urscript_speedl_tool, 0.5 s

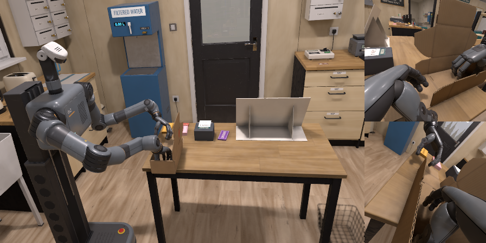R -186 899 1320, 1 100 0, 38 0 92, 70, tips 17 4 124, 27 90 125, 6 90 124, -16 90 121. L -202 864 1555, -19 74 -64, -96 0 29, 54, tips 17 -11 124, 27 -82 125, 6 -82 125, -16 -83 121. Base. Camera 1725, -4 44 90, 100 8 0

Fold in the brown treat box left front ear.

speedl(in_tool([-0.007, 0.008, 0.041, 0.03, 0.02, 0.00]), a=5) # right
rq_move(68) # right
set_thumb([0.000, 0.000, 0.000]) # right
set_index([0.000, 0.000, 0.000]) # right
set_middle([0.000, 0.000, 0.000]) # right
set_ring([0.000, 0.000, 0.000]) # right
speedl(in_tool([0.000, 0.000, 0.000, 0.00, 0.00, 0.00]), a=5) # left
rq_move(109) # left
set_thumb([0.000, 0.000, 0.000]) # left
set_index([0.000, 0.000, 0.000]) # left
set_middle([0.000, 0.000, 0.000]) # left
set_ring([0.000, 0.000, 0.000]) # left
set_base([0.000, 0.000, 0.000])
